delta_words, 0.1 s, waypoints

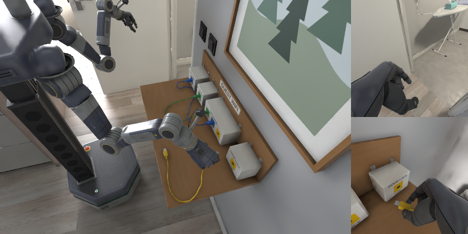R 143 696 380, 36 88 31, 65 0 -76, 4, tips 16 33 124, 16 60 125, 7 45 63, -10 43 56, -22 42 51. L -254 614 1238, 47 88 -4, -9 0 -100, 20, tips 14 -22 124, 15 -71 125, 7 -43 74, -10 -40 66, -22 -39 59. Base. Camera 766, 0 77 64, 100 0 0

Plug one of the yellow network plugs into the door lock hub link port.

R right 17 down 8 near 16 cw 14 close 4t501509498i501492497m500500500r500501500l501499501 L right 0 tipaway 0 close 1t500500500i500500500m500500500r500500500l500500500 B500500500
